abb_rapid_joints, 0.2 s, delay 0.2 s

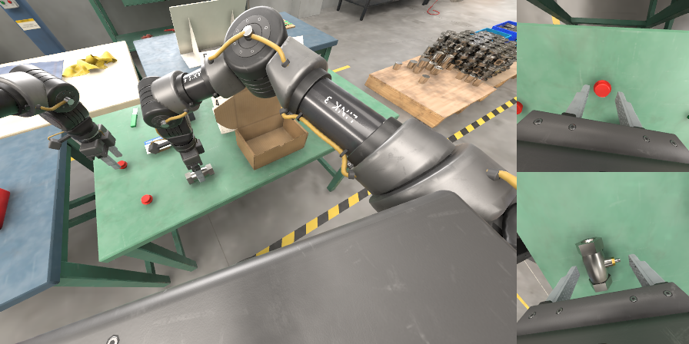R joints 101 -16 -121 70 -61 22 -102, 524 73 40, 0 0 -100, 98 18 0, 90. L joints 99 24 -127 58 -65 24 37, 652 347 42, 0 0 -100, 100 0 0, 48. Torso joints 674. Base. Camera 118 -21 557, 52 -17 -84, -31 -95 0
T_ROB_R: MoveAbsJ [101.5,-16.2,-120.6,70.1,-61.1,21.6,-101.7], vmax, fine, tool0;
T_ROB_R: g_MoveTo 90.0;
T_ROB_L: MoveAbsJ [99.3,24.2,-127.0,58.4,-65.3,24.3,36.8], vmax, fine, tool0;
T_ROB_L: g_MoveTo 47.7;
Set_torso [673.6];
Set_base [0.0,0.0,0.0];

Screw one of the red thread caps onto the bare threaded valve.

T_ROB_R: MoveAbsJ [99.1,-16.7,-122.1,68.8,-59.8,20.2,-102.1], vmax, fine, tool0;
T_ROB_L: MoveAbsJ [97.2,23.9,-126.9,57.2,-63.9,23.5,36.6], vmax, fine, tool0;
